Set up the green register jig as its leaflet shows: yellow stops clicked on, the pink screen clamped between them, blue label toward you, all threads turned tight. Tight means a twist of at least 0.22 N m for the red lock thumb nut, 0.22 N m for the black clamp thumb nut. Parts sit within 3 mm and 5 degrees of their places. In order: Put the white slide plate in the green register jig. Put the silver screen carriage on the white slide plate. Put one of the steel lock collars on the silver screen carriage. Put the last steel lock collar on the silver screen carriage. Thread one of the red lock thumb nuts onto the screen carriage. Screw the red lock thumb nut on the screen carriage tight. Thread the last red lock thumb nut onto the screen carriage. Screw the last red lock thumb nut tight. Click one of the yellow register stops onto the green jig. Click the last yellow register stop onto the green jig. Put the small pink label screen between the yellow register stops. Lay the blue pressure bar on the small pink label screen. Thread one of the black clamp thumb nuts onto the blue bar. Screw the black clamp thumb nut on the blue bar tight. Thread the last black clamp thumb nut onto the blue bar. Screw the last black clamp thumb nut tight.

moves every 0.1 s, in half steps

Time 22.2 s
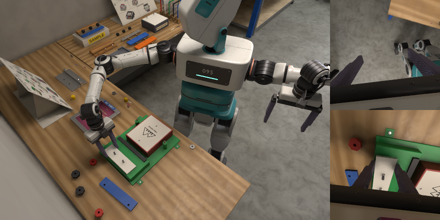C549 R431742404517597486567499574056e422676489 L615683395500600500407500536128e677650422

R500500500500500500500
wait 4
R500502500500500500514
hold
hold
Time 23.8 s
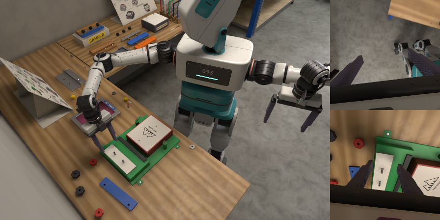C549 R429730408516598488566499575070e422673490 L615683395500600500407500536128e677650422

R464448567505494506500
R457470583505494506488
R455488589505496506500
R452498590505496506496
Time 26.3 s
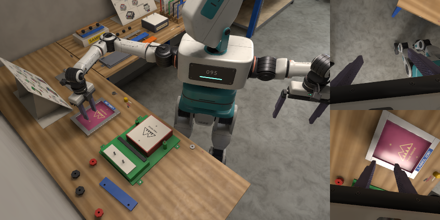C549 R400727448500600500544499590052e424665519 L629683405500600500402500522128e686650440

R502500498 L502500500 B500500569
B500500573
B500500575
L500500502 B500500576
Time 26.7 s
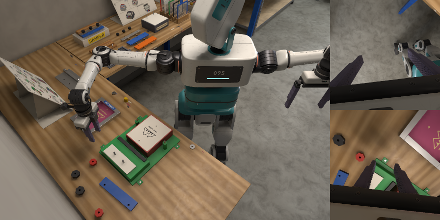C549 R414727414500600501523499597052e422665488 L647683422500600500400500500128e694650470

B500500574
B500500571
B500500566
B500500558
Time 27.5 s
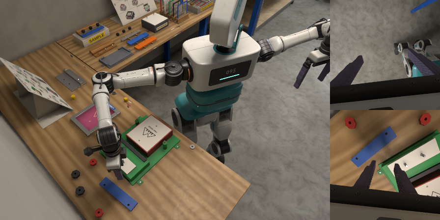C549 R449727369500600501489499599052e431665441 L665683457500600500406500466128e694650517

R498500504 L500500498 B498500506
R498500502 B489500500
B475500499
B461500500
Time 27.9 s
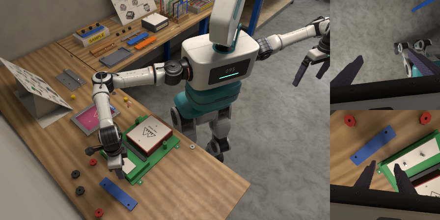C549 R449727372500600501488499599052e430665445 L664683461500600500406500465128e692650523

B450500501
B444500501
B443500500
B448500500
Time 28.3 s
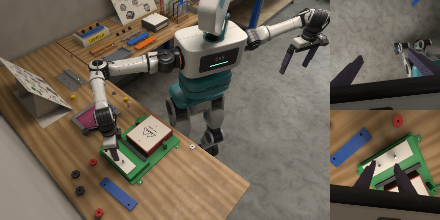C549 R440727395500600501488499599052e421665467 L655683484500600500406500465128e683650545

B456500500
B468500500
B483500500
B496500497
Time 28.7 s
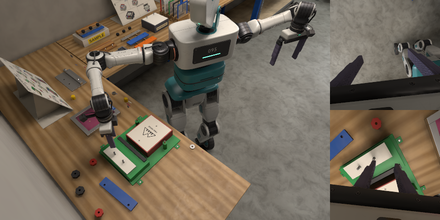C549 R435727409500600500488500599052e416665481 L650683499500600499406500465128e678650559

B502500488
B502500475
R498500502 B500500461
R496500504 B499500449
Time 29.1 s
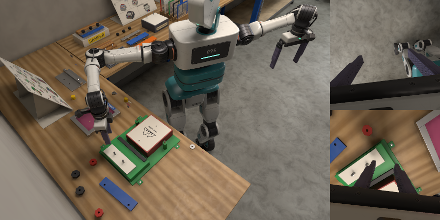C549 R427727416500600501495499600052e413665490 L648683490500600500404500471128e680650549

Re498508500 L498500498 B499500440
B500500434
R500500500 B500500430
B500500427
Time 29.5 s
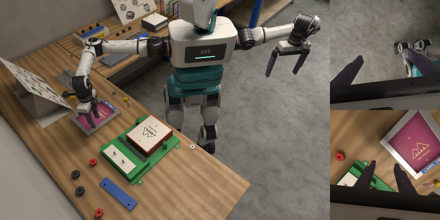C549 R406727442500600500515500599052e407666517 L637683470500600500400500491128e680649522

R500500502 B500500427
B500500431
B500500437
B500500445
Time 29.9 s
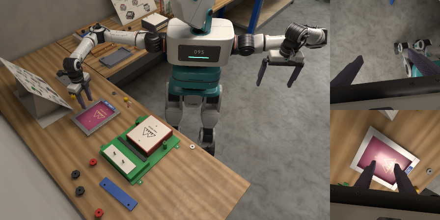C549 R390727474500600500535500594052e407666547 L621683452500600500401500512128e675649493

B500500455
R500500498 B500500467
B500500480
R502500498 L502500500 B500500492
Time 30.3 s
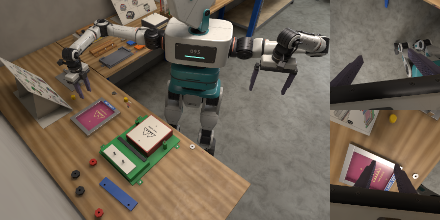C549 R384727491500600500545500589052e409666561 L612683444500600500403500523128e670649479

R502500496 L502500502
hold
hold
L500500500
hold
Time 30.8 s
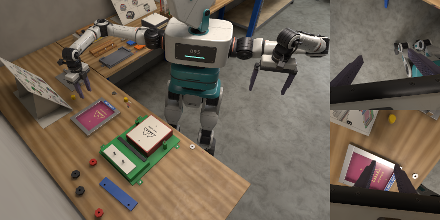C549 R384727491500600500545499589052e409666561 L612683444500600500403500523128e670650479

hold
R489490517500502500500
R475482536500506500500
R461486557500508500500
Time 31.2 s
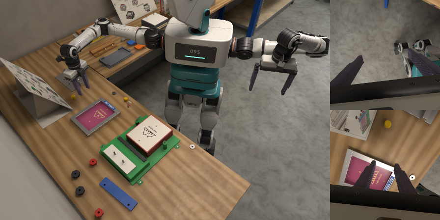C549 R381725496500600500548500588052e410665563 L612683444500600500403500523128e670650479

R450492572500510500500
R443496582500510500500
R441500585500510500500
R439502587500512502500e517498532
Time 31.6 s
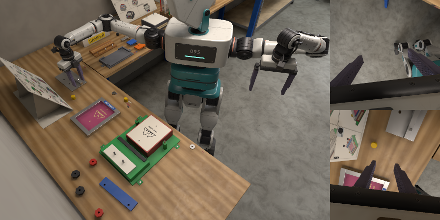C549 R368724514501600500555500584052e414664572 L612683444500600500403500523128e670650479

R439502587500512502500e514502525
R441504587502512500500e511502517
R441508585502510500500e505502508
R441512585502510502500
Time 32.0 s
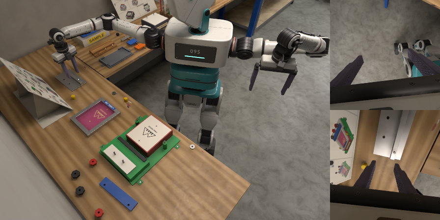C549 R355726533501600500561500579052e416664575 L612683444500600500403500523128e670650479

R441516585500512502500
R443524582500512502500
R448534574502510502500
R462540551502506502500
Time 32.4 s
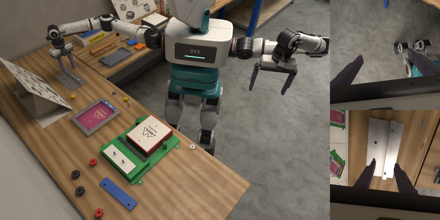C549 R343732550501600500568500574052e415664573 L612683444500600500403500523128e670650479

R478540528502504502500
R491524511
R498508504
hold
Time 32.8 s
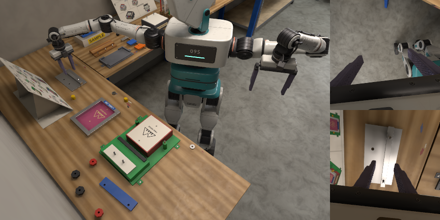C549 R342736553500600500569500573052e414665572 L612683444500600500403500523128e670650479

hold
hold
hold
R502520502500500500480
R503542506500498500500
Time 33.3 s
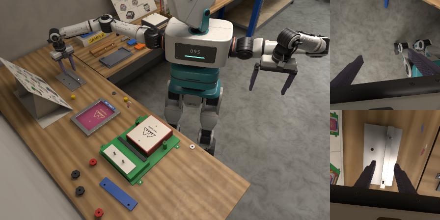C549 R342739553500600500568500573052e414665572 L613683444500600500403500523128e670650479

R501552506
R500550502
R500540500e497516494 Le500500500
R500528500
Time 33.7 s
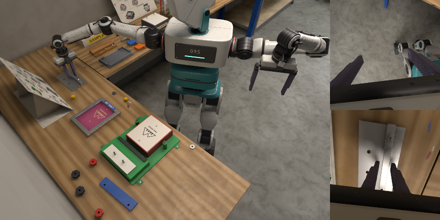C549 R342749554500600500568500573032e414668571 L612683444500600500403500523128e670650479

R500514500
hold
hold
R500500500500500500468
hold
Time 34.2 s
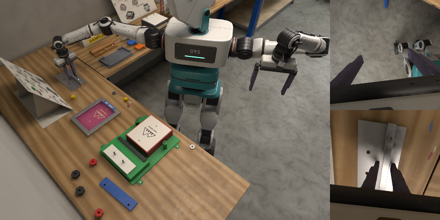C549 R342750554500600500568500573032e414669571 L612683444500600500403500523128e670650479

hold
hold
hold
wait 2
R500476500
